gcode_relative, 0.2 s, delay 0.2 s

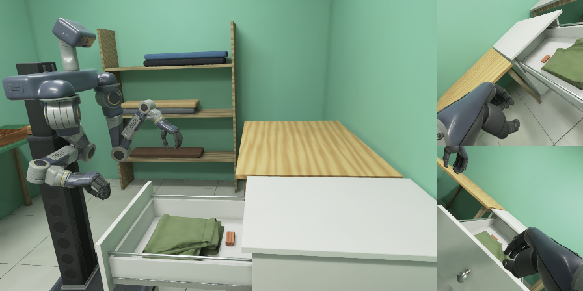R 201 -251 251, 49 9 -86, 85 15 50, 6, tips 15 36 124, 21 58 126, 4 57 125, -12 58 122, -28 60 109. L 382 176 302, 5 -1 -100, -97 25 -5, 31, tips 15 -24 124, 21 -70 125, 4 -70 125, -13 -71 122, -28 -73 109. Base. Camera 687 -1230 747, -4 95 -30, 100 3 -4

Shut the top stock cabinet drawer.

T1 G91 G1 X0.5 Y-0.3 Z-12.0 A0.2 B-1.8 C0.0 S6.3
